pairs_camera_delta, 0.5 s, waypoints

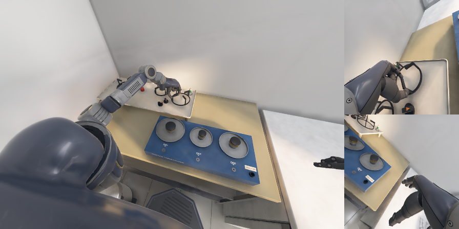R 466 205 330, 0 64 77, 14 -76 64, 96, tips 15 -12 123, 21 106 124, 4 106 125, -13 107 122, -28 104 102. L 17 -122 727, 14 58 80, -89 43 -16, 20, tips 15 -22 124, 15 -71 125, 6 -44 65, -10 -41 58, -21 -40 53. Base. Head 28 50. Camera 610, 0 -64 -77

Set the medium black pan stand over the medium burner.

R: position x=+0 y=+0 z=+0 | L: position x=+47 y=+15 z=-82 rotation rx=+1.0 ry=+1.1 rz=-2.2 grip=-15 thumb thumb_x=+2 thumb_y=-18 thumb_z=-4 index index_x=+2 index_y=+18 index_z=-5 middle middle_x=+0 middle_y=-1 middle_z=-3 ring ring_x=+0 ring_y=-1 ring_z=-1 little little_x=+0 little_y=-1 little_z=-1 | base forward=+0 left=+0 turn_left=+0.0 | head pan=-0.2 tilt=+0.0
